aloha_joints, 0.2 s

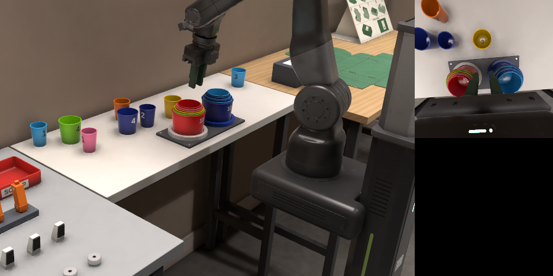R joints -10 21 106 -3 44 11, 470 -1 937, 16 0 -99, 1 -100 1, 22. Torso joints 414. Base. Camera -489 1200 1478, 54 -72 -42, -78 -62 6
[-0.175, 0.373, 1.848, -0.046, 0.766, 0.196, 0.20, 0.414, 0.000, 0.000, 0.000]

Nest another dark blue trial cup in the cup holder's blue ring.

[-0.275, 0.432, 1.774, -0.061, 0.782, 0.306, 0.20, 0.414, 0.000, 0.000, -0.001]
